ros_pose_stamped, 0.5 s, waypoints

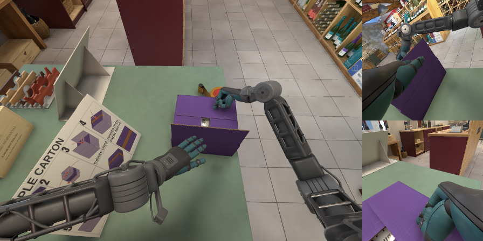R 553 -351 130, 1 58 -82, 99 -11 -6, 0, tips 21 44 80, 18 44 123, 6 44 75, -10 41 66. L 353 -92 188, 5 -16 -99, -35 92 -17, 30, tips 55 -104 74, 26 -144 97, 4 -154 102, -17 -145 97. Base. Head -25 58. Camera 223 -29 709, 48 -22 -85, -42 -91 0
right_pose: {position: {x: 0.5526, y: -0.3507, z: 0.1297}, orientation: {x: -0.718, y: -0.627, z: -0.205, w: 0.223}}
right_gripper: {position: 0.0000}
right_thumb: {thumb_x: 0.0208, thumb_y: 0.0437, thumb_z: 0.0803}
right_index: {index_x: 0.0179, index_y: 0.0435, index_z: 0.1230}
right_middle: {middle_x: 0.0061, middle_y: 0.0438, middle_z: 0.0745}
right_ring: {ring_x: -0.0099, ring_y: 0.0406, ring_z: 0.0663}
left_pose: {position: {x: 0.3528, y: -0.0918, z: 0.1883}, orientation: {x: -0.181, y: 0.980, z: -0.084, w: 0.010}}
left_gripper: {position: 0.0297}
left_thumb: {thumb_x: 0.0554, thumb_y: -0.1040, thumb_z: 0.0745}
left_index: {index_x: 0.0265, index_y: -0.1438, index_z: 0.0969}
left_middle: {middle_x: 0.0044, middle_y: -0.1536, middle_z: 0.1018}
left_ring: {ring_x: -0.0172, ring_y: -0.1447, ring_z: 0.0973}
base: {forward: 0.0000, left: 0.0000, turn_left: 0.000}
head: {pan: -0.435, tilt: 1.013}

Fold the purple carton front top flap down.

right_pose: {position: {x: 0.5502, y: -0.3509, z: 0.1209}, orientation: {x: -0.719, y: -0.627, z: -0.200, w: 0.225}}
right_thumb: {thumb_x: 0.0205, thumb_y: 0.0453, thumb_z: 0.0797}
right_index: {index_x: 0.0149, index_y: 0.0578, index_z: 0.1271}
right_middle: {middle_x: 0.0060, middle_y: 0.0431, middle_z: 0.0746}
right_ring: {ring_x: -0.0097, ring_y: 0.0402, ring_z: 0.0666}
left_pose: {position: {x: 0.3438, y: -0.1082, z: 0.1701}, orientation: {x: -0.223, y: 0.971, z: -0.080, w: 0.016}}
left_thumb: {thumb_x: 0.0554, thumb_y: -0.1042, thumb_z: 0.0746}
left_index: {index_x: 0.0264, index_y: -0.1429, index_z: 0.0966}
left_middle: {middle_x: 0.0044, middle_y: -0.1530, middle_z: 0.1022}
left_ring: {ring_x: -0.0172, ring_y: -0.1445, ring_z: 0.0974}
base: {forward: -0.0001, left: -0.0001, turn_left: 0.000}
